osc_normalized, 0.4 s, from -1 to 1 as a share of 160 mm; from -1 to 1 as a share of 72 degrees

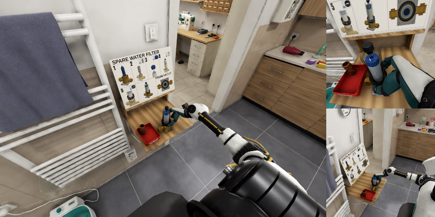R 489 -378 68, 13 69 -71, 98 -20 -1, 54, tips 15 12 124, 24 81 125, 6 80 125, -10 42 56, -22 41 51. Base. Head -35 43. Camera 69 -53 684, 59 -41 -69, -57 -82 1

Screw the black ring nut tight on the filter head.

[-0.011, 0.009, 0.006, 0.001, -0.001, -0.283, 0.19, 0.000, 0.000, 0.000, 0.000, 0.000, 0.000, 0.000, 0.000, 0.000, 0.000, 0.000, 0.000, 0.000, 0.000, 0.000, 0.000, 0.000, 0.000, 0.000, 0.000]
